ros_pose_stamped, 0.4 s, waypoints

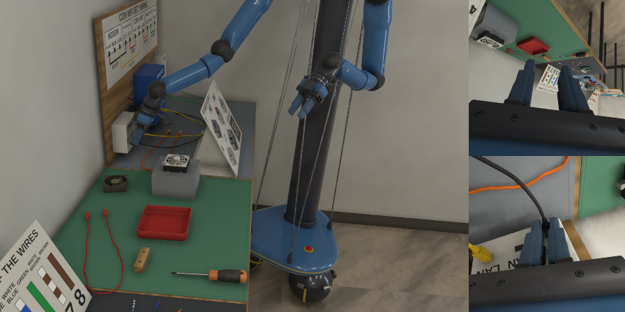R 641 -451 85, 35 -21 -91, 85 49 20, 11. L 425 122 298, 68 -18 -71, 26 96 0, 34. Base. Camera 1679 657 805, -76 -47 -46, -55 83 6
right_pose: {position: {x: 0.6409, y: -0.4506, z: 0.0849}, orientation: {x: 0.504, y: 0.838, z: -0.002, w: 0.207}}
right_gripper: {position: 0.0108}
left_pose: {position: {x: 0.4253, y: 0.1220, z: 0.2984}, orientation: {x: 0.123, y: 0.916, z: -0.049, w: 0.378}}
left_gripper: {position: 0.0336}
base: {forward: 0.0000, left: 0.0000, turn_left: 0.000}

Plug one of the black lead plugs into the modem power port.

right_pose: {position: {x: 0.6489, y: -0.4630, z: 0.0845}, orientation: {x: 0.503, y: 0.835, z: -0.011, w: 0.223}}
right_gripper: {position: 0.0000}
left_pose: {position: {x: 0.4263, y: 0.1213, z: 0.2979}, orientation: {x: 0.123, y: 0.916, z: -0.049, w: 0.378}}
base: {forward: 0.0001, left: 0.0002, turn_left: 0.001}
